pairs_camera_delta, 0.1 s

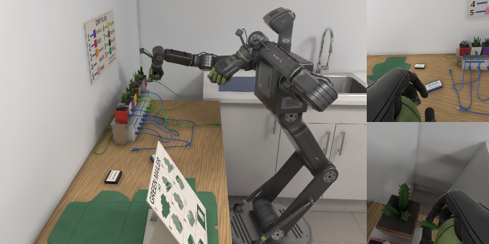R -200 -232 2059, -37 88 28, 20 -21 95, 1, tips 17 35 106, 19 57 107, 7 45 62, -10 43 56, -22 42 51. L 141 -157 1381, -17 66 73, 91 -17 37, 9, tips 17 -30 107, 18 -64 108, 6 -43 74, -10 -40 66, -21 -39 60. Base. Camera 764, -1 -91 -41

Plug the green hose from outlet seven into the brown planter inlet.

R: position x=-2 y=+0 z=+0 grip=-1 thumb thumb_x=+3 thumb_y=+17 thumb_z=-10 index index_x=+3 index_y=-15 index_z=-10 middle middle_x=+0 middle_y=-1 middle_z=+1 ring ring_x=+0 ring_y=+0 ring_z=+1 little little_x=+1 little_y=-1 little_z=+1 | L: position x=+0 y=+0 z=+0 grip=-1 thumb thumb_x=+0 thumb_y=+0 thumb_z=+0 index index_x=+0 index_y=+0 index_z=+0 middle middle_x=-1 middle_y=+0 middle_z=+0 ring ring_x=+0 ring_y=+0 ring_z=+0 little little_x=+0 little_y=+0 little_z=+0 | base forward=+0 left=+0 turn_left=+0.0
